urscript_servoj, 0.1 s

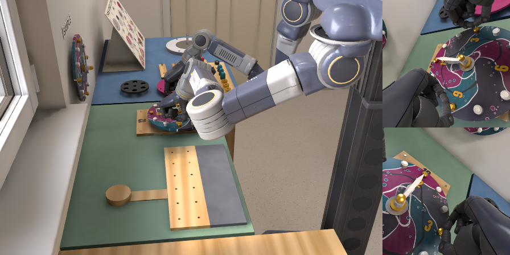R joints 40 18 -21 98 19 -85 -21, 481 -310 40, -8 -1 -100, 99 11 -8, 0, tips 18 40 106, 19 51 108, 6 44 68, -10 41 61, -21 40 55. L joints 3 66 -92 80 42 -62 50, 464 -119 42, -7 5 -100, -81 58 9, 0, tips 17 -39 106, 19 -51 107, 6 -43 69, -10 -41 61, -22 -40 55. Torso joints 595. Base. Camera 358 1080 760, 4 -85 -52, -100 -5 -1
servoj([0.6987, 0.3065, -0.3735, 1.7186, 0.3350, -1.4779, -0.3646]) # right
rq_move(255) # right
set_thumb([0.018, 0.040, 0.106]) # right
set_index([0.019, 0.051, 0.108]) # right
set_middle([0.006, 0.044, 0.068]) # right
set_ring([-0.010, 0.041, 0.061]) # right
set_little([-0.021, 0.040, 0.055]) # right
servoj([0.0592, 1.1485, -1.6103, 1.4012, 0.7369, -1.0765, 0.8768]) # left
rq_move(255) # left
set_thumb([0.017, -0.039, 0.106]) # left
set_index([0.019, -0.051, 0.107]) # left
set_middle([0.006, -0.043, 0.069]) # left
set_ring([-0.010, -0.041, 0.061]) # left
set_little([-0.022, -0.040, 0.055]) # left
set_torso([0.595])
set_base([0.000, 0.000, 0.0000])

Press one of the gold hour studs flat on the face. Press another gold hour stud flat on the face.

servoj([0.6969, 0.3050, -0.3744, 1.7208, 0.3333, -1.4780, -0.3621]) # right
set_thumb([0.018, 0.041, 0.105]) # right
set_index([0.019, 0.050, 0.107]) # right
set_middle([0.006, 0.044, 0.069]) # right
set_little([-0.021, 0.040, 0.056]) # right
servoj([0.0635, 1.1483, -1.6108, 1.4053, 0.7366, -1.0772, 0.8761]) # left
rq_move(254) # left
set_thumb([0.017, -0.041, 0.105]) # left
set_index([0.020, -0.049, 0.106]) # left
set_little([-0.021, -0.040, 0.055]) # left
set_base([0.000, 0.000, 0.0001])
